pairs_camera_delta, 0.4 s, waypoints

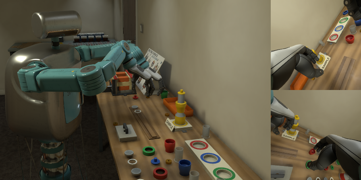R 30 10 1311, -6 91 40, 98 13 -16, 49, tips 15 14 124, 21 79 126, 4 79 126. L 97 14 1483, -2 95 31, -99 -7 15, 33, tips 15 -23 125, 22 -71 126, 4 -70 126. Base. Camera 699, -1 -95 -32

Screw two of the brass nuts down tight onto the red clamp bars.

R: position x=+0 y=+0 z=+1 rotation rx=-0.1 ry=+0.0 rz=+0.0 grip=-1 thumb thumb_x=+0 thumb_y=+0 thumb_z=+0 index index_x=+0 index_y=+0 index_z=+0 middle middle_x=+0 middle_y=+0 middle_z=+0 | L: position x=+0 y=+0 z=+1 rotation rx=-0.1 ry=+0.0 rz=+0.0 thumb thumb_x=+0 thumb_y=+1 thumb_z=+0 index index_x=+0 index_y=+0 index_z=+0 middle middle_x=+0 middle_y=+0 middle_z=+0 | base forward=+14 left=-43 turn_left=-2.3
